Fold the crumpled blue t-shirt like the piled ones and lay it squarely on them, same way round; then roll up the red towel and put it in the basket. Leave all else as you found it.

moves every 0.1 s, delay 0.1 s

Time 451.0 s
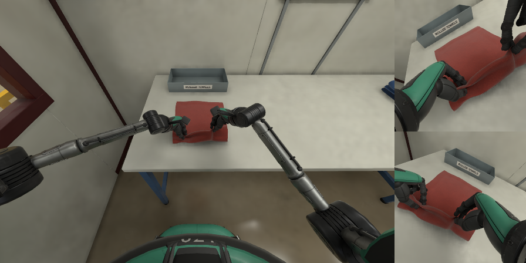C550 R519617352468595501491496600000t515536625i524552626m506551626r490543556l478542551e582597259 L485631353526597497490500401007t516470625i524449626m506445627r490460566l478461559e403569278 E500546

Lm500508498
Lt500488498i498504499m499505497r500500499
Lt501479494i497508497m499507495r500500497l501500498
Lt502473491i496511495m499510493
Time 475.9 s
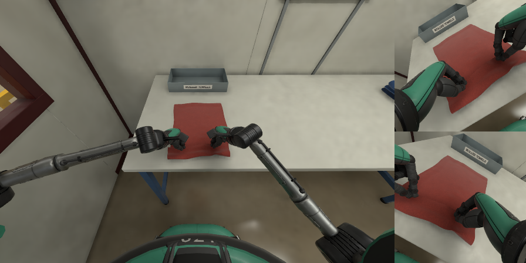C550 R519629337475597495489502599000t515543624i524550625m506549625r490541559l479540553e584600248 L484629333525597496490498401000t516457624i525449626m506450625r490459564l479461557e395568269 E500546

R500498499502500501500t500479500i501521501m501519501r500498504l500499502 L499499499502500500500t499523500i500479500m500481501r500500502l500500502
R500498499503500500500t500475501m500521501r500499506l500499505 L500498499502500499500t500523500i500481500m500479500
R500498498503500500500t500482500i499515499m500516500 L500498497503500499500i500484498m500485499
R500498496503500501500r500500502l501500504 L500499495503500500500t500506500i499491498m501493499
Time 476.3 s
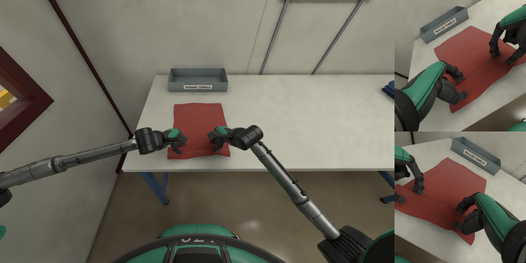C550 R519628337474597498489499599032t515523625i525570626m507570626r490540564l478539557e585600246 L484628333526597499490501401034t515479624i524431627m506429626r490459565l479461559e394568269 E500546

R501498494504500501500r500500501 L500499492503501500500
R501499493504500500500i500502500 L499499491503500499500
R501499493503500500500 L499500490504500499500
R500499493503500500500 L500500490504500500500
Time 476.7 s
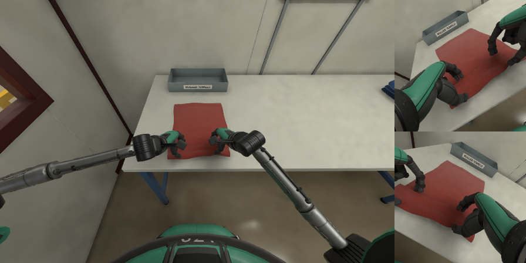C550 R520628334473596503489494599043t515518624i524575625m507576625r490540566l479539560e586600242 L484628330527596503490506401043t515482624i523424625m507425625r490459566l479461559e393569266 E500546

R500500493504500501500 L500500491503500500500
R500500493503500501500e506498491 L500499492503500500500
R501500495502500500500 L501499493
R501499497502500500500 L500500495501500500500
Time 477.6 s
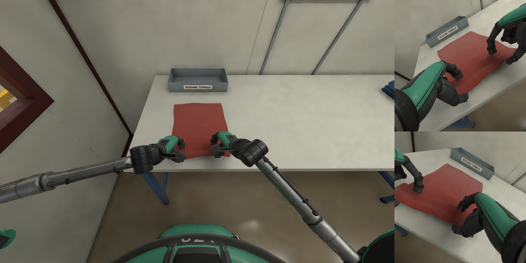C550 R520628331472596509490487599043t515518624i524576625m507576625r490540566l479539560e589600237 L484628325527596509490512401043t515482624i523424625m507425625r490459566l479461559e391570262 E500546

R500502500 L500502500
R500504501 L500504500
R500505501 L500505500500500499500
R500504501 L500505500
R500504500 L500505501
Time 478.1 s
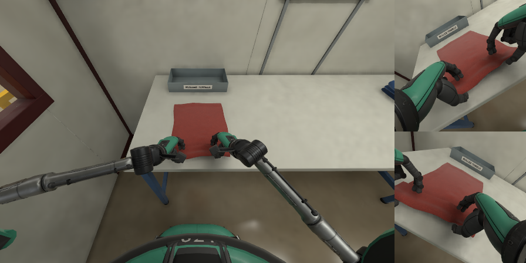C550 R520629331473596509490488599043t515518624i524576625m507576625r490540566l479539560e589600237 L484629326527596509490512401043t515482624i523424625m507425625r490459566l479461559e391570262 E500546

R500505500 L500504501
R500505501500500499500 L500504500
R500505501 L501504500
L501503500
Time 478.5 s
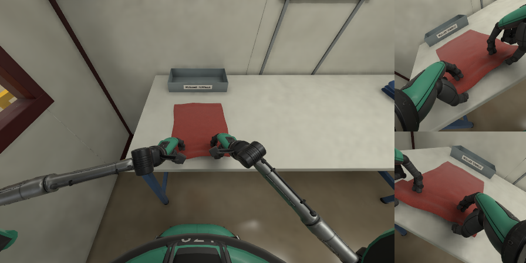C550 R520631332473596509490488599043t515518624i524576625m507576625r490540566l479539560e588600237 L484631326527596509490512401043t515482624i523424625m507425625r490459566l479461559e392571261 E500546

L500501500
Rm499500500
hold
R500500501499500500500t500503500i500497500m500497500 Lt500496500i500502500m500502500
R500500502498500500500t500505500i500495500m500492500 L500500502499500500500t500494500i500507500m500505500
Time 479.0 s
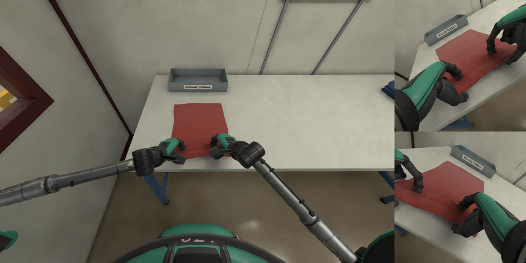C550 R520632332473596509489487599043t515518624i524576625m506576625r490540566l479539560e588600237 L484632326527596509490512401043t515482624i523424625m507425625r490459566l479461559e392571262 E500546

R500500504497500500500t500505500i500495500m500495500 L500499503498500501500i500510500
R500500504497500500500t500505500i500495500m500495500 L500499504497500501500t500496500i500504500m500505500
R500499504497500500500t500504500i500495500m500495500 L500499504496500501500t500496500i500504500m500505500
R500499504496500500500t500504500i500496500 L500499505496500500500t500496500m500505500
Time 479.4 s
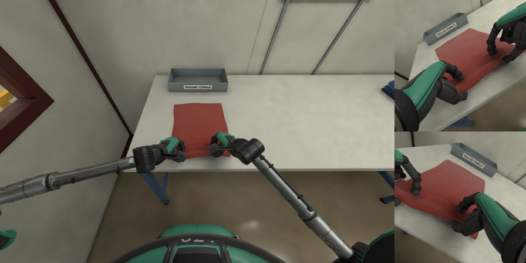C550 R520632333473596506489491599032t515523625i524570625m506569625r490540566l479539560e588600239 L484632327527596507490510401031t515476624i523432625m507429625r490459566l479461559e392571263 E500546

R500499504496500500500t500504499m500498500 L500499504496500500500i500501500m499502500
R500500503497500500500t500513497i499494498m500494498r500501498l500500498 L500499503497500500500t501488497i500505499m499506498r500500498l500500498
R500500502498500500500t501520494i499490497m499491497r500500497l500500497 L499500502498500501500t502480494i499510498m499509497r500500497
Rt501516496i499492498m499493498r500500497 Ll501500497
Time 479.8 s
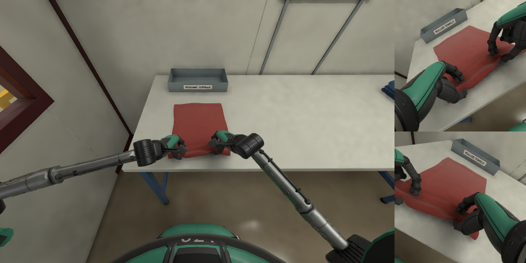C550 R520631334473596501489496599020t516529624i523565625m506565625r490540566l479539559e587600242 L484631328526596501489504401021t515471624i523435625m506434625r490459565l478461559e393570265 E500546

Rt500506498i500496499r500500497l501500497 Lt500493498r500500497
Rt500500501i500499500m500499500r500500497 Lt499500500i500501500m500502500r500500497l501499498
Rt500498501i500499501m500500501r500500497l501501498 Lt499502501m500501500l501499498
Rt499497501i500500501m501501501l500500498 Lt499504502i501499501m500500501r500500497l500500498
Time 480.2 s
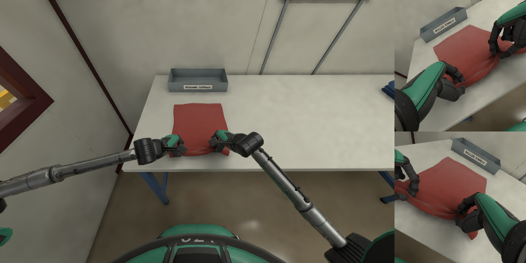C550 R520631335473596500489497599006t516539622i523560624m506560623r490540562l479539556e587600243 L484631329526597501489504401005t516460621i523441624m506439623r490459561l479460556e393570265 E500546

R500500498t499494501i500503501m501504501r500501500l501500500 Lt499504502m500499501r500499498l500500498
R500500496501500499500t499488502i501509501m500509502r500500502l500500502 Lt500503501r500499499l500500499
R500500495502500499500t499485502i501512501m500512502r499501505l499501504 Lt500502501m500500501r500499501l500500501
R499500496502500500500i500510500m500511501l500500503 Lr500500502l500500502
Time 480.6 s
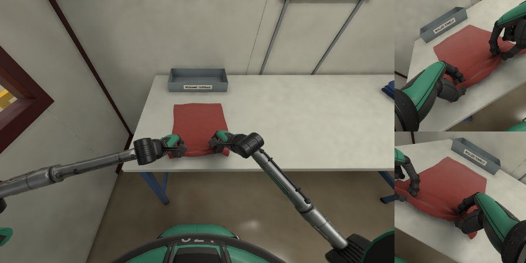C550 R520631334474597501489496599017t515532623i523564625m506563624r491540561l479540555e587600242 L484631329526597501489504401010t515465623i524440625m506439624r490459559l479460553e393570265 E500546

R499499497502500500500m500509500l500500502 Lt500502501r500501503l500500503
R500498497502500500500m500506500r500500502l500500501 Lt500501500r500501503
R500497498502500500500l500499501 Ll501501502
R500496499m500501500 Lr500500502
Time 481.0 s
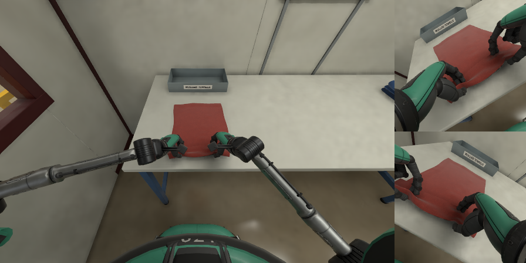C550 R520631332474597504489493599038t515521625i523573625m506575625r490541565l478540558e587600240 L484631329526597501490504401012t515467624i524440625m506439625r490459562l478460556e393570265 E500546

R500496499m500498500
R500496500m500497500 Ll500500501
hold
R500499500
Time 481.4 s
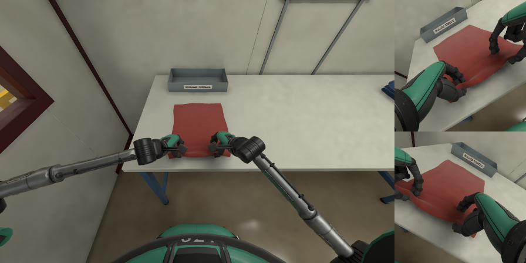C550 R520629332474596505489492599039t515520625i523574625m506574625r490541566l478539559e588600240 L484631329526597501490504401012t515467624i524440625m506439625r490459564l479461558e393570265 E500546

hold
Lr500500501
Lt500499500i500501500
Lt501492498i499504499m500503499r500500499l500500499
L501500501t501484495i499508498m500507497r500500497l500500498
L501500502t502480493i498510497m500509496
Lm500508497r500500497l501499498
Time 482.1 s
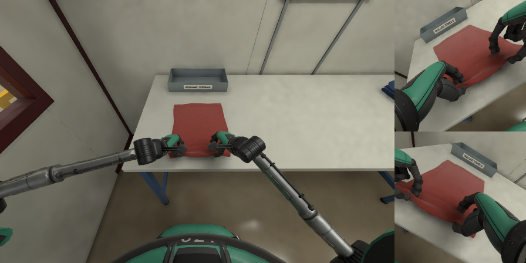C550 R520629332474596505489492599038t515520625i523574625m506573625r490541566l478539559e588600240 L484631329526597501489504401004t516462623i523443624m506441624r490459563l478461557e393570265 E500546

L500500501t501483493i499508497m499508497r500500497l501499498
L500500502i499509497l501499498
Lt501482493m499508497r500500497l500500498
Lm500509497l500500498
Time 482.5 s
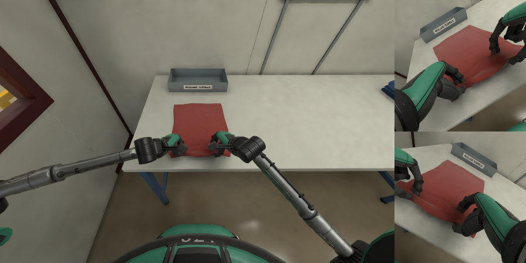C550 R520629332474596505489492599038t515520625i523574625m506573625r490541566l478539559e588600240 L484631329526597501489504401003t516461623i523444625m506443624r490459560l479460555e394570266 E500546

Li498509497r500499498l500500498
Lt502481492i498510496m500509496l500499498
Lr499499499
Lr499499499
Ll500499499
Lr500499499
Lr500499499
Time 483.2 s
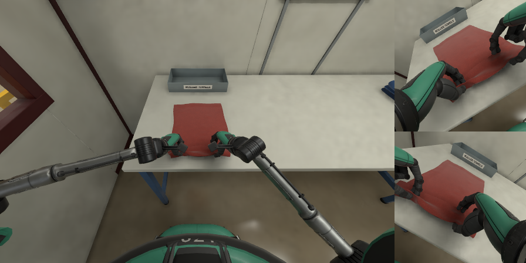C550 R520629332474596505489492599038t515520625i523574625m506573625r490541566l478539559e588600240 L484631330526597501489504401002t516461623i523444625m506443624r490458556l478458551e394570266 E500546

R499499500501500501500 L500498500
R499498500501499501500 L500496500500500499500
R498498499500498501500 L500494501
R497497499500498502500 L500493501500500499500
R496497499500498502500 L500491502499501498500
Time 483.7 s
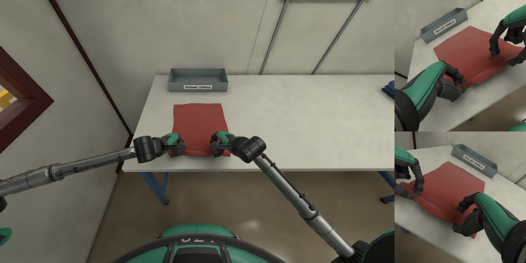C550 R519629332473596505488491599038t515520625i523574625m506573625r490541566l478539559e588600239 L484630330526596501490504401002t516461623i523444625m506443624r490457556l478458551e393570266 E500546

R496496499500497502500 L500491502
R496496499500497502500 L500491502500501499500
R497497499500498502500 L500492501500500499500e497494502
R497498499500498502500 L500494501500500499500
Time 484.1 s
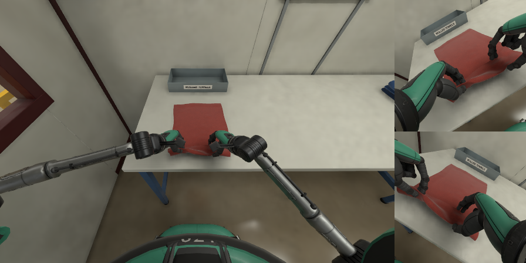C550 R517627331470595504485491598038t515520625i523574625m506573625r490541566l478539559e589599240 L484626330528596500488503401002t516461623i523444625m506443624r490457556l478458551e392568266 E500546

R498498500 L500496500
L500497500
hold
hold
